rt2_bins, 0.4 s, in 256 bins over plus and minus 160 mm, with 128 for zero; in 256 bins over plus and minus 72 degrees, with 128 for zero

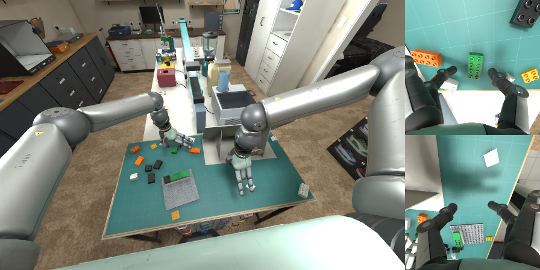R 381 -197 135, 0 0 -100, -99 -15 0, 59, tips 0 -39 145, 23 101 131, 0 38 146, -23 102 129. L 616 81 61, -3 -12 -99, 23 97 -12, 59, tips 0 39 145, 23 -102 129, 0 -38 146, -23 -102 129. Base. Camera 133 -13 697, 64 -10 -76, -15 -99 0

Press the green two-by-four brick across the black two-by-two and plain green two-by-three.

0 128 128 128 128 128 128 134 128 128 128 128 128 128 128 128 128 128 128 128 134 129 110 128 128 128 165 128 124 128 128 128 128 128 132 128 128 128 128 128 128 128
